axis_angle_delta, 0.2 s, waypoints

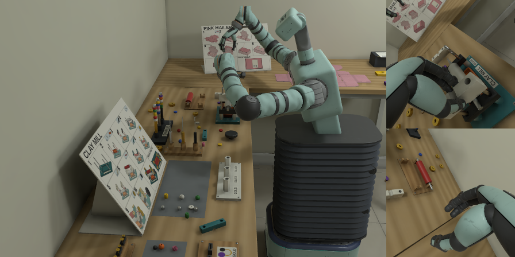R 454 -361 228, 0 0 -100, 91 42 0, 42, tips 13 12 105, 20 66 105, 5 67 105. L 444 63 128, -1 1 -100, 0 100 1, 12, tips 13 -24 104, 22 -48 105, 6 -49 105. Base. Camera 410 1788 783, 10 -90 -43, -99 -10 -2

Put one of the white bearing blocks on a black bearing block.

right position: 0.0 0.0 0.0; rotation: -0.78 0.30 -0.55 0.4; gripper: 4.3; thumb: -0.1 0.0 0.0; index: 0.0 0.0 0.0; middle: 0.0 0.1 0.0
left position: 0.0 0.0 -3.3; rotation: -0.48 -0.88 -0.02 0.8; gripper: 0.0; thumb: 0.4 -2.8 -1.2; index: -0.4 1.5 -0.6; middle: -0.2 1.2 -0.6
base: 0.0 -0.1 0.0
